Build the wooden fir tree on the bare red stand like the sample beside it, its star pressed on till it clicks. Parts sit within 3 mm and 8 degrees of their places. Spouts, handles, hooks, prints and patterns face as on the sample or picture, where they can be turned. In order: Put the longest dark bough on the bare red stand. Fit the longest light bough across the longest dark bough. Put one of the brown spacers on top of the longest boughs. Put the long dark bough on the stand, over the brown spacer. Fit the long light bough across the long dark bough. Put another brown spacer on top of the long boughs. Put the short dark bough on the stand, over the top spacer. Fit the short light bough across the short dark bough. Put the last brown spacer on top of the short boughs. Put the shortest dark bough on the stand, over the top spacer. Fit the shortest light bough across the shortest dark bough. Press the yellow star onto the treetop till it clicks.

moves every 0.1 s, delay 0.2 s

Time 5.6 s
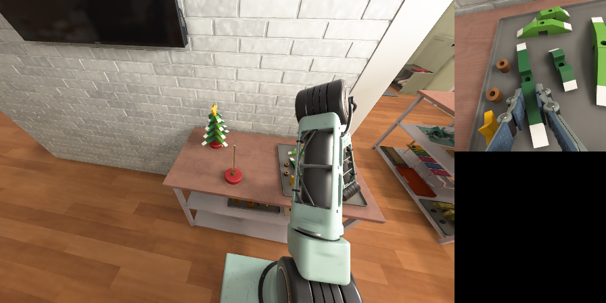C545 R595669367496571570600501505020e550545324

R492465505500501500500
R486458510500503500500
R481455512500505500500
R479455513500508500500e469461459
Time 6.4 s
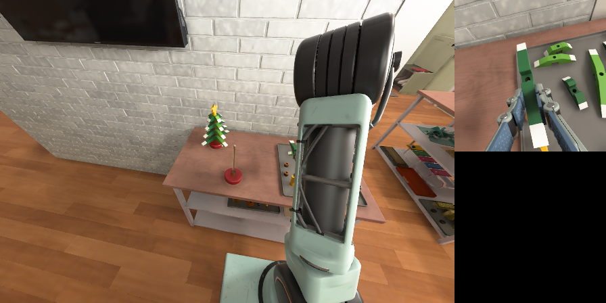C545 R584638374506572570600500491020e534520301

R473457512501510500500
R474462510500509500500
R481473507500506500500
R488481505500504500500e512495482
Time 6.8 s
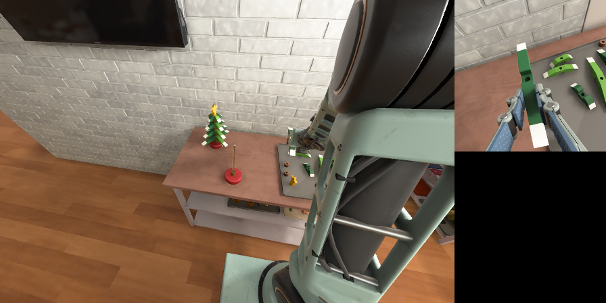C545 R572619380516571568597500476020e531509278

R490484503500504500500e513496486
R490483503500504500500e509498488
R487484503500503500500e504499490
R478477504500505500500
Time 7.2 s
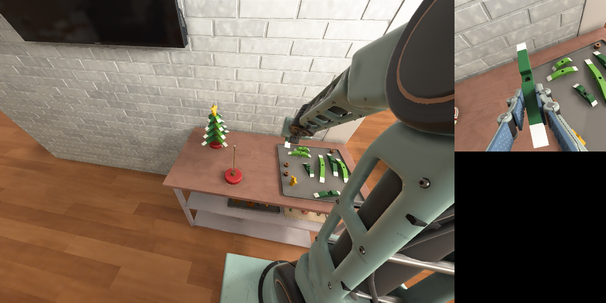C545 R566611381522571567595500469020e536506268

R469469503500508500500
R462467500500510500500
R460469496501510500500
R457475491501510500500
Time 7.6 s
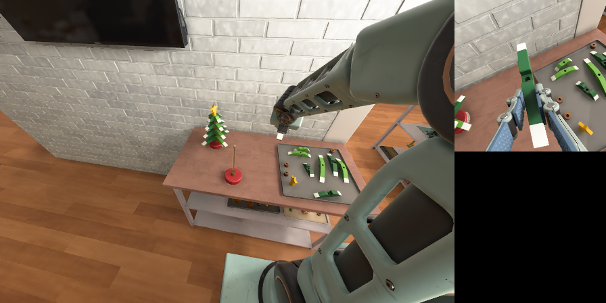C545 R556600383528571564592500460020e536506262

R456482485500510500500
R457492480500510500500
R457500475500510500500
R458508471500510500500
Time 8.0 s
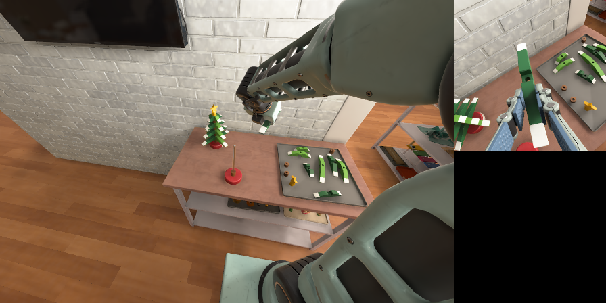C545 R537590377538571560584500446020e534505258

R461514470499510500500
R463519469499510500500
R466522470499510500500
R468523471499508500500
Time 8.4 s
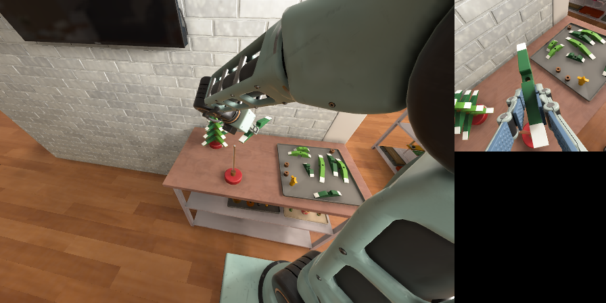C545 R519593365547570554575500434020e530505260

R470521475499505500500
R475517482
R481512490
R490507496
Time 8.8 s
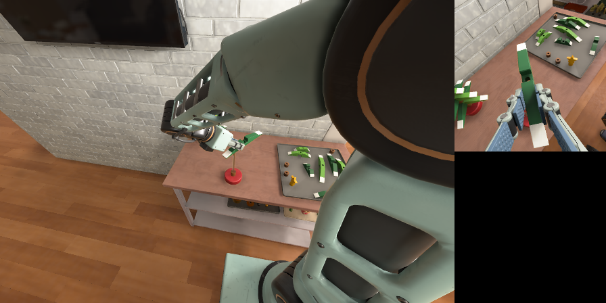C545 R506602353552570548568500427020e524507266

R497502499
hold
hold
R497502509500501500500
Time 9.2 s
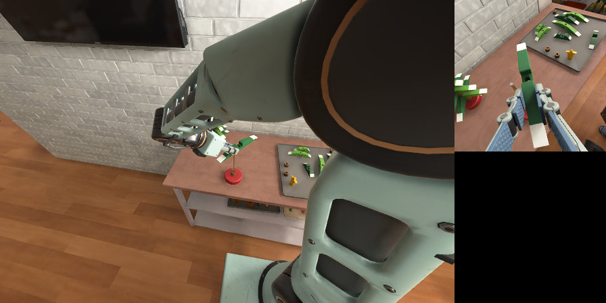C545 R502605351552571548568499427020e521508268

R495504519
R493505524
R494505522
R495505516
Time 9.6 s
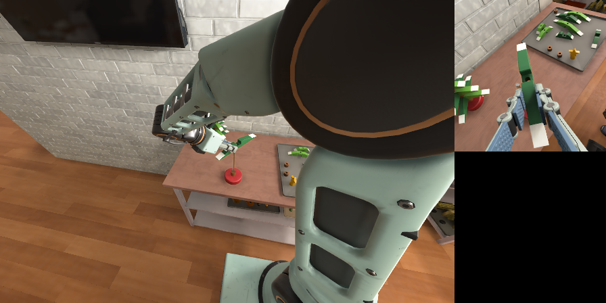C545 R500606356553571547567499426020e520509272

R497505510
R499506504
R500509501
R500510500
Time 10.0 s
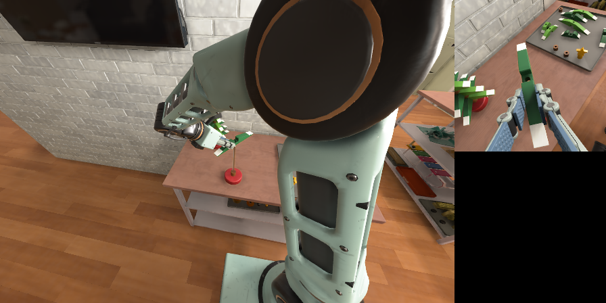C545 R498608363552571547568499426020e516511278

R499509500
hold
hold
hold
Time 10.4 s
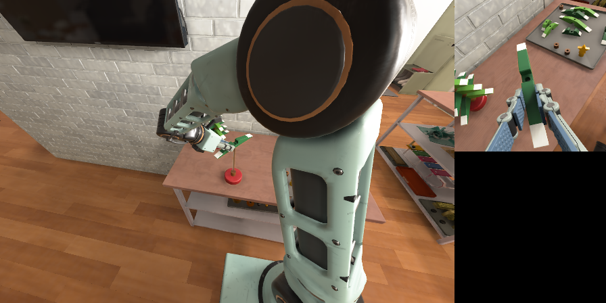C545 R498612363552571547568499426020e515512280

R500506500
R500514500
R500521500
R500526500
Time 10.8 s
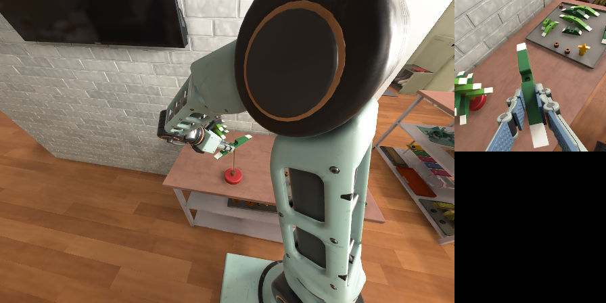C545 R498614363552571547568499426020e514513280

R500531500
R500534500
R500535500
R500535500
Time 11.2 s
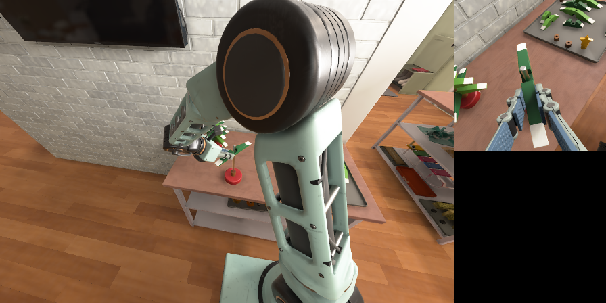C545 R498626363552571547568499426020e511516285

R500536499
R500535499
R500534500
R500531500
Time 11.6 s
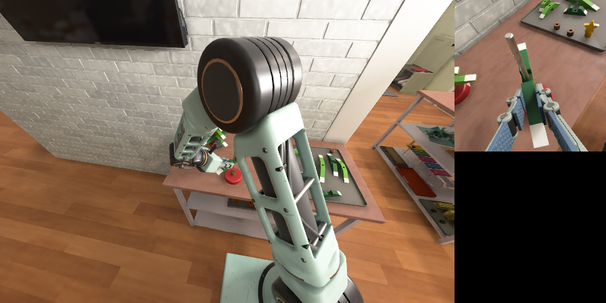C545 R499641362552571547567499426020e504522293

R500526500
R500520500
R500513499
R500508499
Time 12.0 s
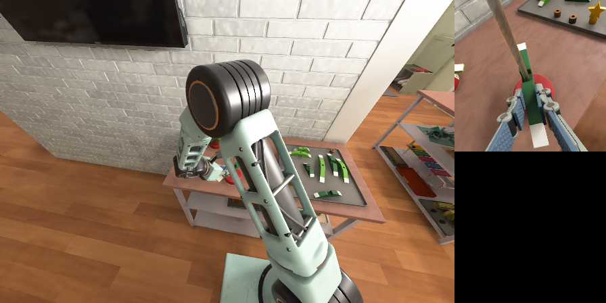C545 R499654362552571547567499426020e499529299

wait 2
R500500500
hold
R500500500500500500522
hold
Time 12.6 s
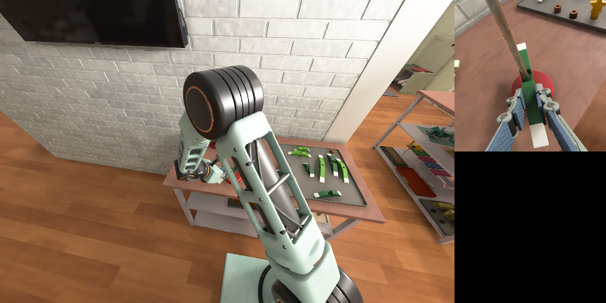C545 R499657362552571547568499426020e497531301

hold
hold
hold
hold
